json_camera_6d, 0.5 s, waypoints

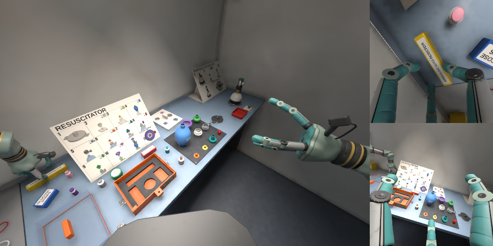R 223 15 376, -80 -32 51, 59 -29 75, 142, tips 0 -82 147, 71 41 147, -71 41 147. L -669 226 612, -18 67 72, 77 55 -32, 54, tips 0 35 147, 30 -18 147, -30 -17 147. Base. Camera 616, 0 -77 -63
{"right": {"position": [0.223, 0.015, 0.376], "rotation": [0.095, -0.900, -0.425, 0.594, -0.292, 0.750], "gripper": 0.142, "thumb": [0.000, -0.082, 0.147], "index": [0.071, 0.041, 0.147], "middle": [-0.071, 0.041, 0.147]}, "left": {"position": [-0.669, 0.226, 0.612], "rotation": [0.613, -0.498, 0.613, 0.770, 0.551, -0.322], "gripper": 0.054, "thumb": [0.000, 0.035, 0.147], "index": [0.030, -0.018, 0.147], "middle": [-0.030, -0.017, 0.147]}, "base": [0.000, 0.000, 0.000]}

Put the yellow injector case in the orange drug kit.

{"right": {"position": [0.223, 0.015, 0.376], "rotation": [0.095, -0.900, -0.426, 0.593, -0.292, 0.750], "gripper": 0.142, "thumb": [0.000, -0.082, 0.147], "index": [0.071, 0.041, 0.147], "middle": [-0.071, 0.041, 0.147]}, "left": {"position": [-0.668, 0.249, 0.632], "rotation": [0.620, -0.494, 0.609, 0.764, 0.555, -0.328], "gripper": 0.053, "thumb": [0.000, 0.035, 0.147], "index": [0.030, -0.017, 0.147], "middle": [-0.030, -0.018, 0.147]}, "base": [0.000, 0.000, 0.000]}
